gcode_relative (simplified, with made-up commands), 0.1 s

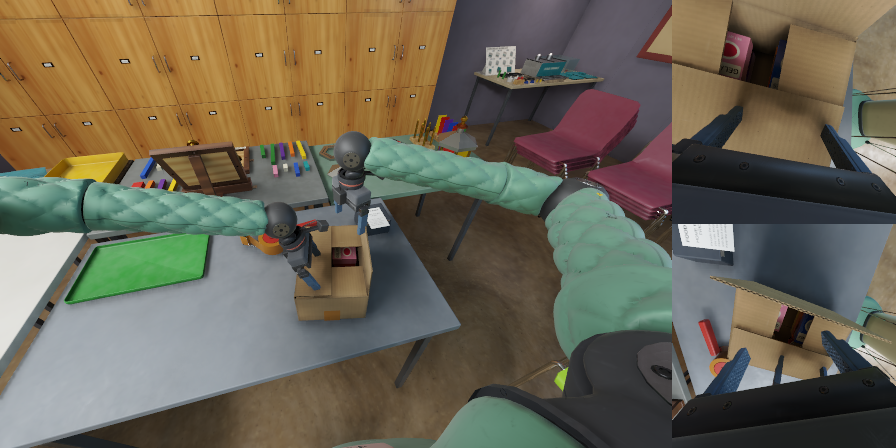R 643 -230 267, 0 0 -100, -96 -27 0, 100. L 588 -111 152, -10 -36 -93, -96 27 0, 110. Base. Camera 143 -29 751, 69 -22 -68, -31 -95 0

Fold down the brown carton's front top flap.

T1 G91 G1 X2.7 Y-3.3 Z0.3 A0.0 B0.0 C3.9 S99.9
T2 G91 G1 X0.0 Y0.0 Z0.0 A0.0 B0.0 C0.0 S109.7
